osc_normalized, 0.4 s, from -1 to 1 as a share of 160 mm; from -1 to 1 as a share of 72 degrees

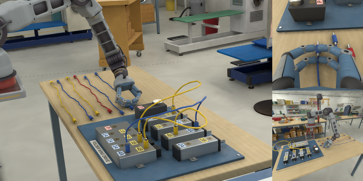R 728 73 5, -2 -73 -68, -100 2 0, 3, tips 18 -11 131, 18 8 131, -18 9 131, -18 -9 131. Base. Camera 151 -1615 661, 32 89 -31, 93 -36 -7

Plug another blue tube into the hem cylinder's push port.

[0.000, 0.000, 0.000, 0.000, 0.000, 0.000, 0.99, 0.000, 0.034, 0.001, 0.000, -0.033, 0.001, 0.000, -0.012, -0.002, 0.000, 0.012, -0.003, 0.000, 0.000, 0.000]
